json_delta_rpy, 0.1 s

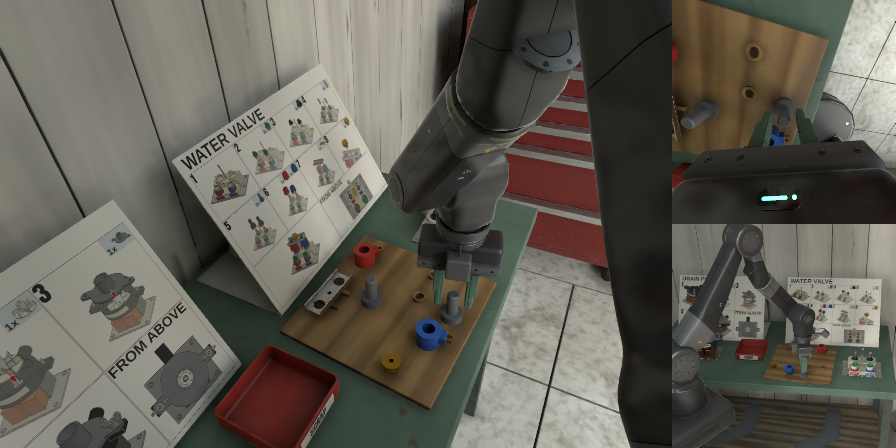R 517 -133 56, 0 0 -100, -65 -76 0, 33. Camera 137 208 596, 73 -30 -62, -44 -90 -7

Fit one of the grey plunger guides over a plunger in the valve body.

{"arm": {"position": {"x": 0.2, "y": 0.4, "z": -0.6}}}
